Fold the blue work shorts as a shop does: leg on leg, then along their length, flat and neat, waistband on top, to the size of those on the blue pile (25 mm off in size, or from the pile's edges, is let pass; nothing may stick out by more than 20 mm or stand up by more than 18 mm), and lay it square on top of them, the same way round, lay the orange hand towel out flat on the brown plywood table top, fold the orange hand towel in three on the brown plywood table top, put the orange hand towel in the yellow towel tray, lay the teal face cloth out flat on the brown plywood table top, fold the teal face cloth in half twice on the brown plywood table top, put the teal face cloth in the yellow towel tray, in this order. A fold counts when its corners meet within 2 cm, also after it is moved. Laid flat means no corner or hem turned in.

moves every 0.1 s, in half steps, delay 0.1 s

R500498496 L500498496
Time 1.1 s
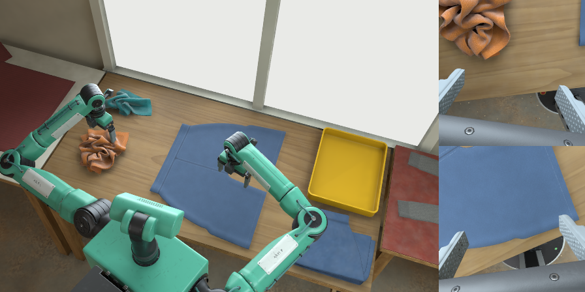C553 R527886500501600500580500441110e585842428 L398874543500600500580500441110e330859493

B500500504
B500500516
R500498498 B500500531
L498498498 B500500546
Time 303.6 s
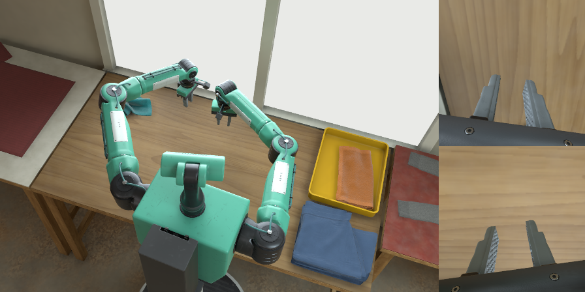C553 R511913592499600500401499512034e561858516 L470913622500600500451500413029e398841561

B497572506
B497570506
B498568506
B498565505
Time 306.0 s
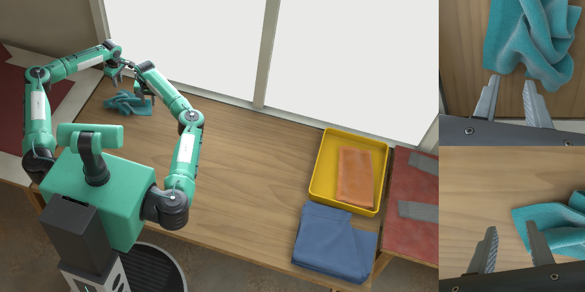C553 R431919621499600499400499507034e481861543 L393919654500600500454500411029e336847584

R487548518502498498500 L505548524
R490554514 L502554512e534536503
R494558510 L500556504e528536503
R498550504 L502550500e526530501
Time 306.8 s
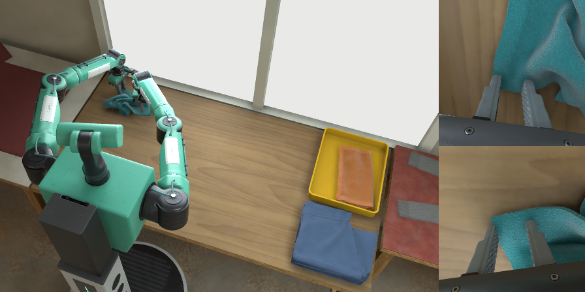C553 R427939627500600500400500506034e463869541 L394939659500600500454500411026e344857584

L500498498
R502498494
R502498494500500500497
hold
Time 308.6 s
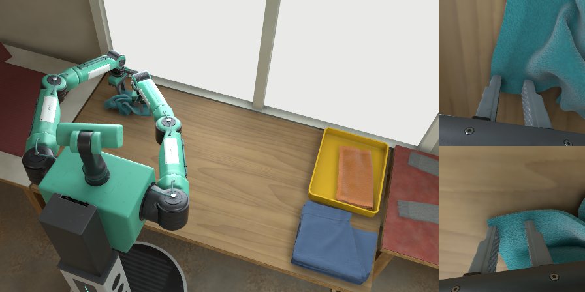C553 R426939627500600500400500506031e463869541 L393939659500600500454500411026e344857584

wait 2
L500498496
R502500492 L500502496
R502502492 L500504496
R502504494 L502504498
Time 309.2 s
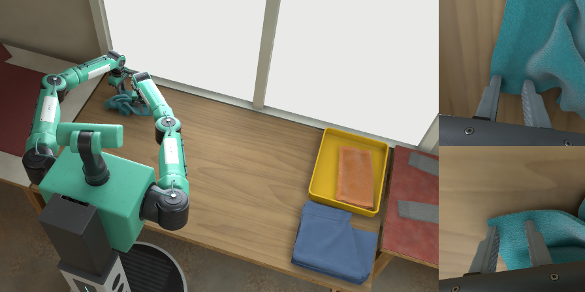C553 R426939627500600500400500506031e463869541 L393940659500600500454500411026e344858584

R502504494 L502504498
hold
L502504496
R502504494
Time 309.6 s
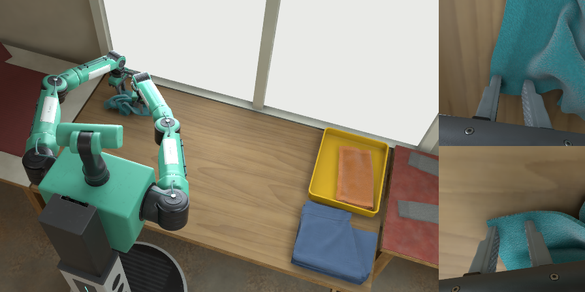C553 R426940627500600500400500506031e462869541 L393940659500600500454500411026e344858584

R502504494500500500496 L500504496500500500497
hold
L502506496
R502502494
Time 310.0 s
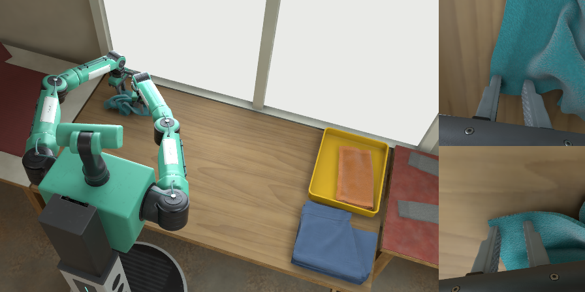C553 R426940627500600500400500506027e462869541 L393940659500600500454500411026e344858584

hold
hold
R502504494500500500495 L500504496500500500497
L500504496500500500497
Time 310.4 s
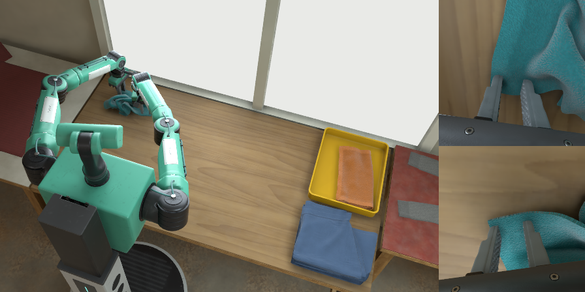C553 R426940627500600500400500506023e461869541 L393940659500600500454500411020e344858584

R504502492 L500504498500500500497
hold
L502506496
hold
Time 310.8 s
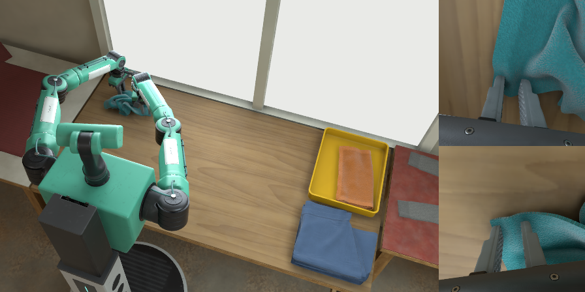C553 R426940626500600500400500506022e463869541 L393940659500600500454500411018e344858584

R502504494500500500495 L500504496500502500497
hold
hold
hold
R504502494500500500495 L500506496498500500497
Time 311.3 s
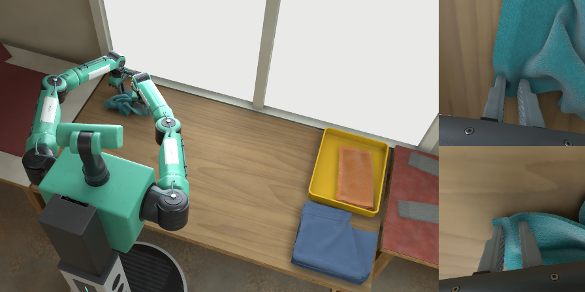C553 R426940626500600500400500506018e463869541 L393940659500600500454501411015e344858584

hold
R504504494
hold
R502504494500500500494 L500504496500500500494
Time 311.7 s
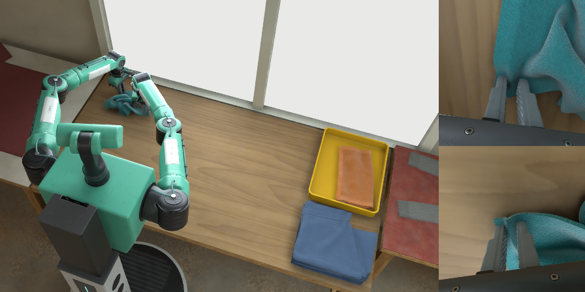C553 R426940626500600501400500506013e463869541 L393940659500600500454500411013e344859584

R502504494500500500494 L500504496500500500494
L502506496
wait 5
R502502494
hold
R502504494
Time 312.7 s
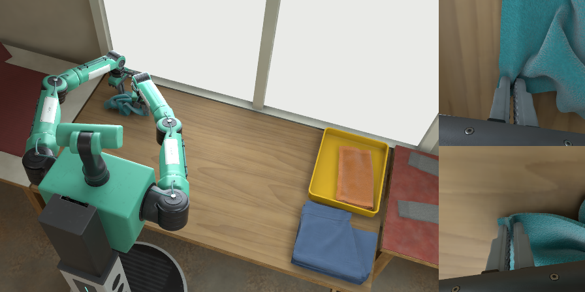C553 R426940626500600501400500506006e464869541 L393940659501600500454500411006e344859584

hold
L500504496
hold
hold
L502506496
hold
hold
hold
hold
hold
hold
hold
hold
hold
L500504496
hold
L502506496
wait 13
L500504496
hold
L502506496
hold
hold
hold
hold
hold
hold
hold
hold
hold
hold
R504496494498498500500 L502498494
R506488494498496500500 L502488492
R510472492498494500500 L504472488500500502500
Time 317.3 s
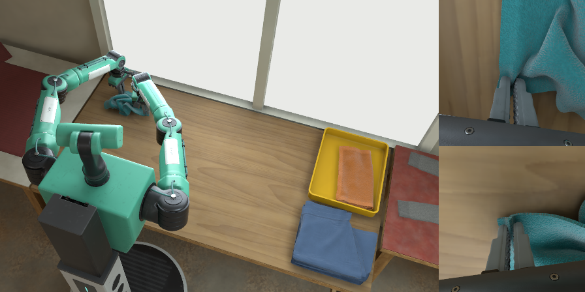C553 R427939626500600500400500505005e464869541 L394940659500600500454500411005e343858584

R516452488500492500500 L505452482
R523436481500486500500 L509434474502498500500
R527428477500478500500 L509426468
R527428471500472500500 L509426462500498500500
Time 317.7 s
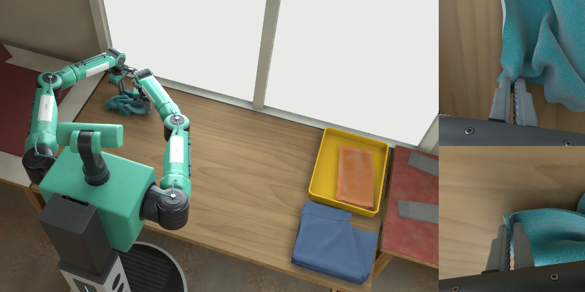C553 R430929624500600500400500497005e477864543 L395929655500600500454500411005e337851584

R527432467498468500500 L507432458e474460493
R531434461498468500500 L507434454500496500500e474460493
R529436455500468502500 L507434448e478462495
R529438451500466502500 L506438444498496500500
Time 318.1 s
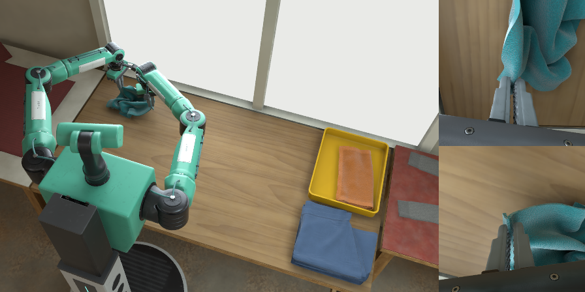C553 R436915618501600500403501474005e494857541 L396915647500600501456501410005e330842582

R529438451498466500500 L508438444
R527440451498468500500 L506442444500496500500
R527444451500468500500 L506444444
R527444451500466500500 L506444440500496500500
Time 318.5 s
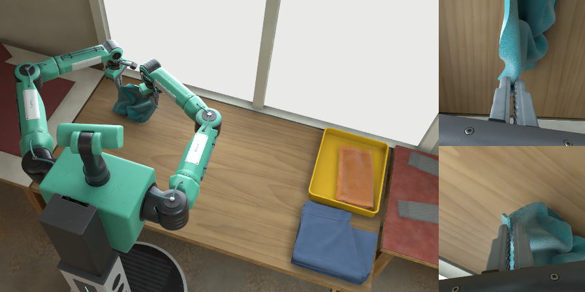C553 R442902608501600500413501451005e507851538 L398903635500600501459501409005e323836579

R525444451498466500500 L508444438498496500500e482472489
R523444451498468502500 L506444436498496502500e484472488
R523446451500468500500 L506446436500496502500e486472488
R521448451500468500500 L506448434500496500500e486476488
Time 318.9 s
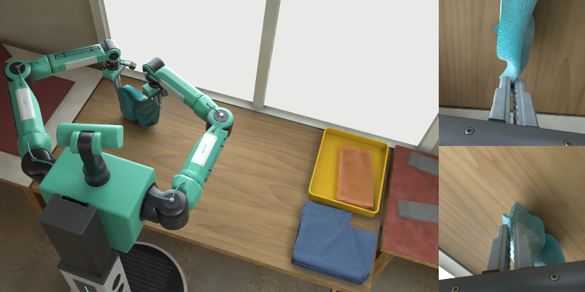C553 R447891598501600500427500432005e516846534 L399891622499600501461500408005e318829576

R521448449498468500500 L506448432498496500500e486476488
R521450447498468500500 L506450430498496500500
R520452445500466500500e535474477 L508452428500496500500
R520456443500466502500e537464473 L508456428500496500500
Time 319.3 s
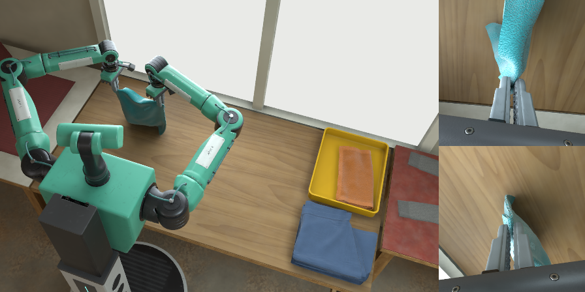C553 R451880588501600500446501416005e524841529 L401881608500600500464500407005e314824573

R522456441500468500500e537466471 L510456428498496500500
R524458437498474500500e537468469 L512458426498496500500
R524462433498482500500e539458463 L516462426
R526464429e541460459 L518464425
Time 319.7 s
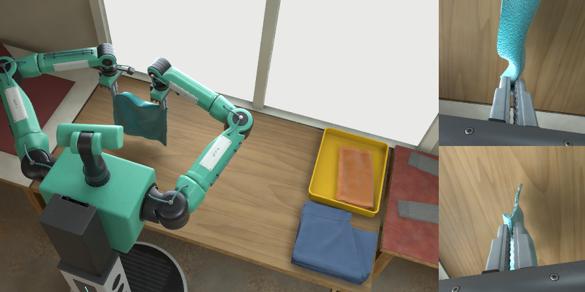C553 R456872575501600500465501406005e533832522 L403872593500600500467500406005e313819571

R526466425e543478459 L522466423
R526470421e543488459 L524468421
R526472421e541490459 L526472421
R522478431e535492463 L522478433
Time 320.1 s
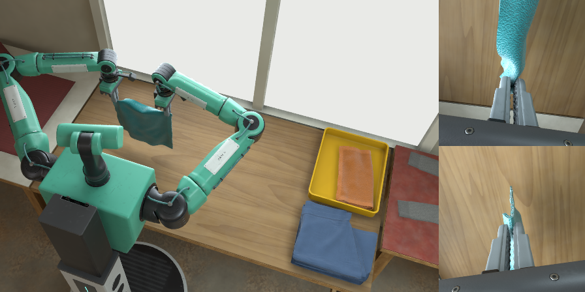C553 R462865560501600500467501406005e542827513 L408866577500600500467500406005e316814570

R518482443 L518484445
R511488460 L513488464
R507492476 L507492478
R502496488500498500500 L502496490
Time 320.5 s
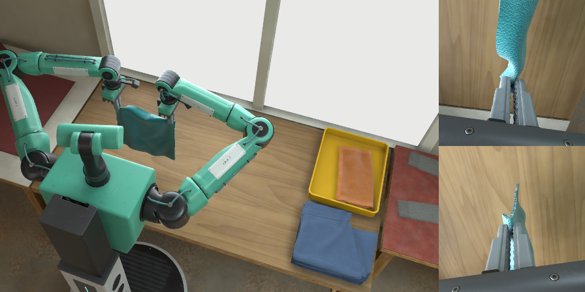C553 R466862549501600500466501406005e547826508 L411862567500600500467500406005e319811570

hold
hold
hold
hold
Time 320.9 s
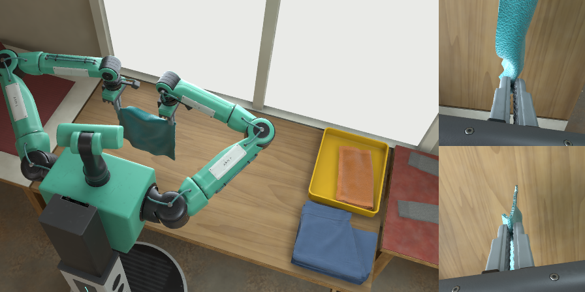C553 R466862548501600500467501406005e547826508 L411862567500600500466500406005e319811570

hold
R500500500
R498500502 L500500498
hold
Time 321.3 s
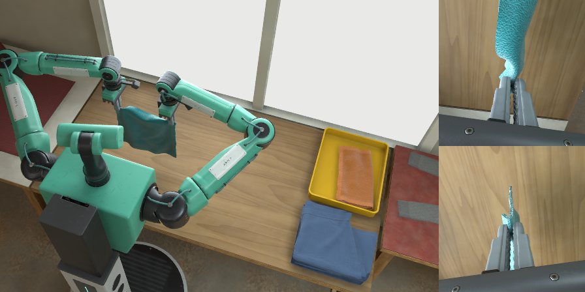C553 R466862549501600500467501406005e547826508 L411862567500600500466500406005e319811570

hold
hold
hold
hold
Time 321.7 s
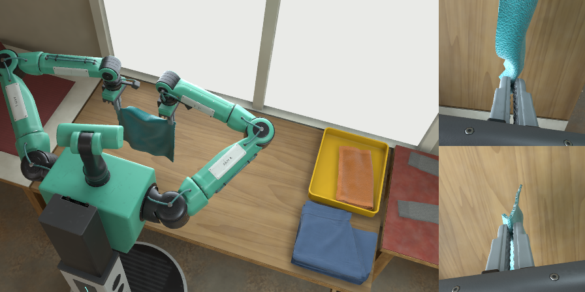C553 R465862549501600500467501406005e547826508 L411863567500600500466500406005e319811570

hold
hold
hold
hold
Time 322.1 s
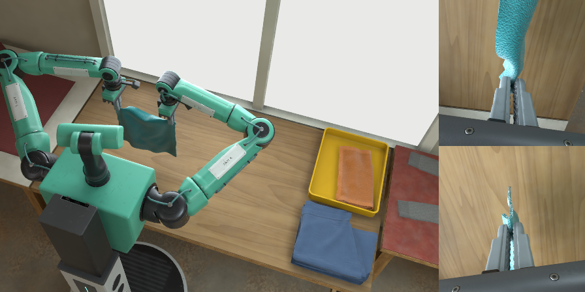C553 R465862549501600500467501406005e547826508 L411863567500600500466500406005e319811570

hold
hold
hold
hold
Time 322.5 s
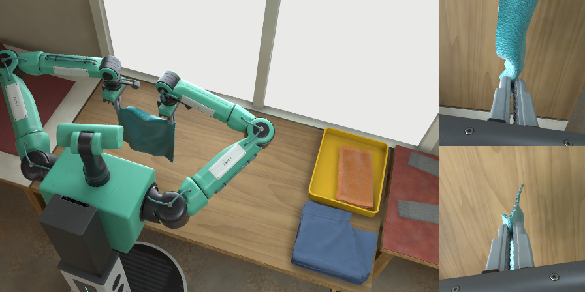C553 R465862549501600500467501406005e547826508 L411863567500600500466500406005e319811570

hold
hold
hold
hold
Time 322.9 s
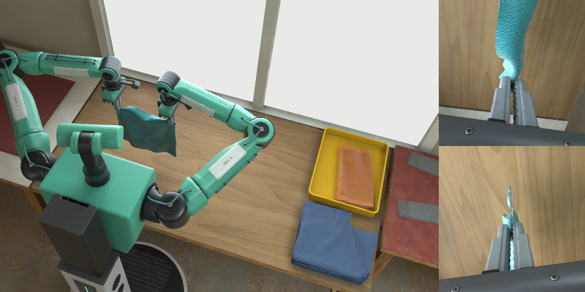C553 R465862549501600500467501406005e547826508 L411863567500600500466500406005e319811570

hold
hold
hold
hold
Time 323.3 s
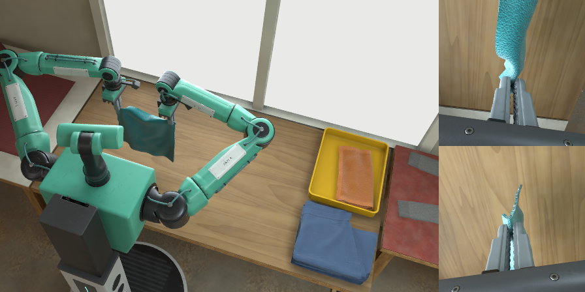C553 R465862549501600500467501406005e547826508 L411863567500600500466500406005e319811570

hold
hold
hold
hold
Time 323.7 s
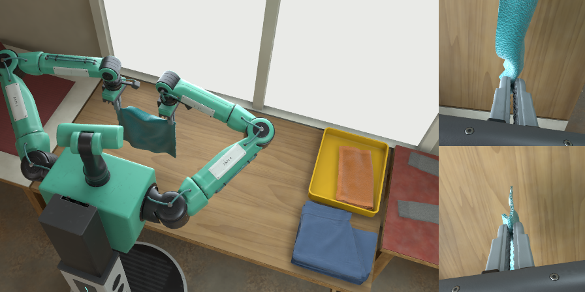C553 R465862549501600500467501406005e547826508 L411863567500600500466500406005e319811570

hold
hold
hold
hold
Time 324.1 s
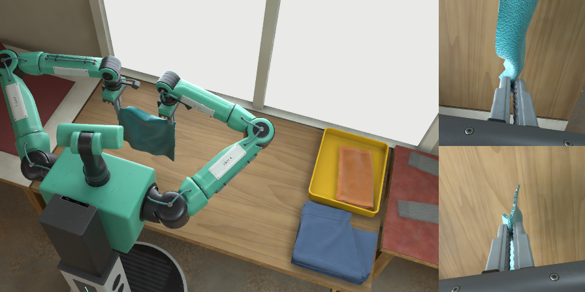C553 R465862549501600500467501406005e547826508 L411863567500600500466500406005e319811570

hold
hold
hold
hold
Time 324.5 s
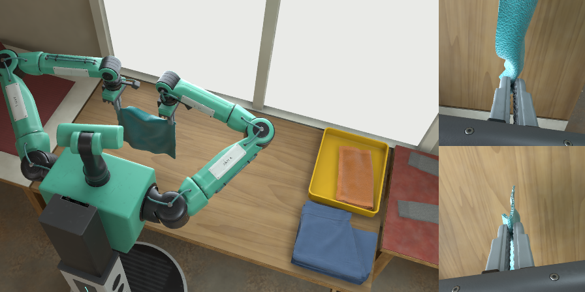C553 R465862549501600500467501406005e547826508 L411863567500600500466500406005e319811570

hold
hold
hold
hold
